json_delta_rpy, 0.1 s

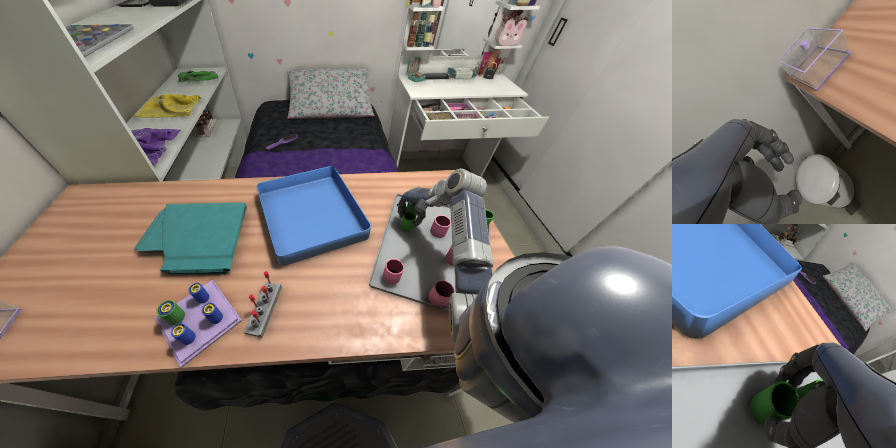R 506 -494 50, -1 1 -100, 100 9 0, 35, tips 15 21 124, 24 71 125, 6 70 125, -10 40 64, -21 39 58. L 342 494 167, 0 0 -100, -61 -80 0, 29, tips 14 -25 124, 24 -69 125, 6 -69 125, -10 -40 66, -21 -39 60. Base. Head -26 49. Camera 103 -35 664, 59 -29 -75, -44 -90 0

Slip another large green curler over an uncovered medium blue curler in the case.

{"right": {"position": {"x": 0.0, "y": 0.1, "z": 0.6}, "grip": 0.21, "ring": {"ring_x": 0.2, "ring_y": -0.1, "ring_z": -1.7}}}
